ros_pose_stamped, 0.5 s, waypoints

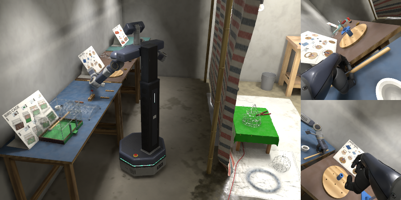R 520 -320 260, 31 29 -91, 67 61 42, 14, tips 17 27 107, 18 67 108, 6 44 74, -10 40 66, -22 39 60. L 604 25 10, 9 -15 -99, -51 84 -17, 1, tips 18 -34 107, 19 -56 109, 6 -44 69, -10 -40 61, -21 -40 55. Base. Camera -1596 1728 1185, 58 -68 -46, -76 -65 -1
right_pose: {position: {x: 0.5203, y: -0.3201, z: 0.2597}, orientation: {x: 0.392, y: 0.894, z: 0.197, w: 0.086}}
right_gripper: {position: 0.0138}
right_thumb: {thumb_x: 0.0169, thumb_y: 0.0268, thumb_z: 0.1066}
right_index: {index_x: 0.0177, index_y: 0.0674, index_z: 0.1079}
right_middle: {middle_x: 0.0063, middle_y: 0.0436, middle_z: 0.0741}
right_ring: {ring_x: -0.0100, ring_y: 0.0404, ring_z: 0.0661}
right_little: {little_x: -0.0216, little_y: 0.0391, little_z: 0.0600}
left_pose: {position: {x: 0.6040, y: 0.0247, z: 0.0098}, orientation: {x: -0.266, y: 0.960, z: -0.084, w: 0.022}}
left_gripper: {position: 0.0012}
left_thumb: {thumb_x: 0.0177, thumb_y: -0.0338, thumb_z: 0.1066}
left_index: {index_x: 0.0189, index_y: -0.0559, index_z: 0.1087}
left_middle: {middle_x: 0.0062, middle_y: -0.0441, middle_z: 0.0687}
left_ring: {ring_x: -0.0097, ring_y: -0.0405, ring_z: 0.0607}
left_little: {little_x: -0.0209, little_y: -0.0403, little_z: 0.0548}
base: {forward: 0.0000, left: 0.0000, turn_left: 0.000}

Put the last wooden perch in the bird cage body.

right_pose: {position: {x: 0.5200, y: -0.3200, z: 0.2598}, orientation: {x: 0.392, y: 0.894, z: 0.197, w: 0.086}}
right_gripper: {position: 0.0140}
right_thumb: {thumb_x: 0.0168, thumb_y: 0.0267, thumb_z: 0.1066}
right_index: {index_x: 0.0177, index_y: 0.0673, index_z: 0.1080}
right_middle: {middle_x: 0.0063, middle_y: 0.0437, middle_z: 0.0744}
right_ring: {ring_x: -0.0101, ring_y: 0.0405, ring_z: 0.0662}
right_little: {little_x: -0.0214, little_y: 0.0391, little_z: 0.0600}
left_pose: {position: {x: 0.6040, y: 0.0248, z: 0.0465}, orientation: {x: -0.266, y: 0.960, z: -0.084, w: 0.022}}
left_gripper: {position: 0.0004}
left_thumb: {thumb_x: 0.0184, thumb_y: -0.0375, thumb_z: 0.1046}
left_index: {index_x: 0.0197, index_y: -0.0511, index_z: 0.1063}
left_middle: {middle_x: 0.0062, middle_y: -0.0441, middle_z: 0.0653}
left_ring: {ring_x: -0.0097, ring_y: -0.0409, ring_z: 0.0585}
left_little: {little_x: -0.0210, little_y: -0.0404, little_z: 0.0531}
base: {forward: -0.0001, left: -0.0001, turn_left: 0.000}
